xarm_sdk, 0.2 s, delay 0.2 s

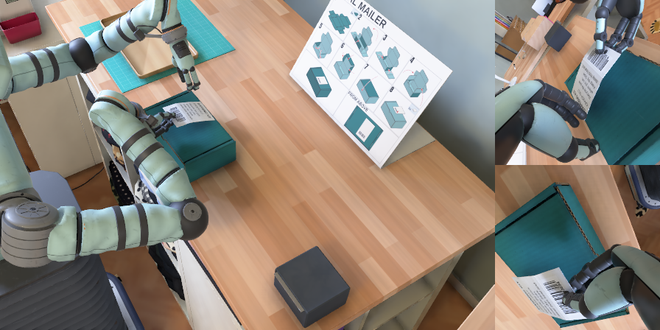R 471 -5 128, 94 27 -20, -21 -1 -98, 0, tips 13 34 103, 17 42 104, 3 42 104. L 557 78 136, 5 0 -100, -4 100 0, 27, tips 13 -20 105, 18 -59 105, 3 -59 105. Base. Camera 143 -912 1108, 33 54 -78, 86 -52 0
right.set_servo_cartesian([471.1, -4.8, 128.2, -101.7, 2.9, -74.4])
right.set_gripper_position(0)
right.move_thumb(12.8, 33.8, 103.4)
right.move_index(17.2, 42.0, 104.1)
right.move_middle(3.2, 42.3, 104.5)
left.set_servo_cartesian([556.8, 78.3, 136.0, 180.0, 3.0, -177.6])
left.set_gripper_position(280)
left.move_thumb(12.6, -19.7, 104.8)
left.move_index(18.0, -59.1, 105.4)
left.move_middle(3.3, -58.6, 105.2)
base.move(0.0, 0.0, 0.0)

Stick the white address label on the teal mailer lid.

right.set_servo_cartesian([469.9, -3.3, 108.8, -107.0, 4.6, -74.3])
right.set_gripper_position(2)
right.move_thumb(14.7, 47.3, 98.0)
right.move_index(16.7, 35.2, 101.0)
right.move_middle(4.0, 38.3, 102.8)
left.set_servo_cartesian([552.6, 37.3, 127.2, 179.9, 3.0, -177.6])
left.set_gripper_position(283)
left.move_thumb(12.4, -19.8, 105.0)
left.move_index(18.0, -58.6, 104.7)
left.move_middle(3.3, -59.1, 105.5)
base.move(0.0, -0.1, 0.0)
